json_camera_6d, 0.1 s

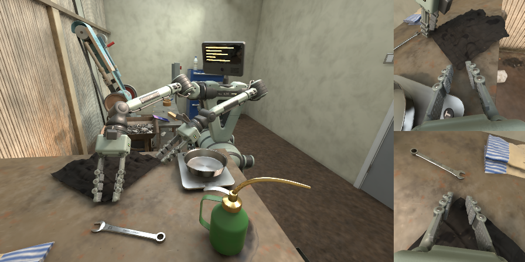R -241 170 477, 3 94 -33, -99 -1 -12, 34. L -127 98 677, -70 67 -27, -60 -33 73, 34. Camera 370, 5 -93 -37
{"right": {"position": [-0.241, 0.170, 0.477], "rotation": [0.114, -0.333, -0.936, -0.993, -0.015, -0.116], "gripper": 0.034}, "left": {"position": [-0.127, 0.098, 0.677], "rotation": [-0.400, -0.670, -0.626, -0.597, -0.328, 0.733], "gripper": 0.034}}

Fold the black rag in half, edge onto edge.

{"right": {"position": [-0.241, 0.174, 0.478], "rotation": [0.109, -0.329, -0.938, -0.994, -0.007, -0.112], "gripper": 0.000}, "left": {"position": [-0.128, 0.101, 0.678], "rotation": [-0.408, -0.667, -0.623, -0.597, -0.322, 0.735], "gripper": 0.024}}
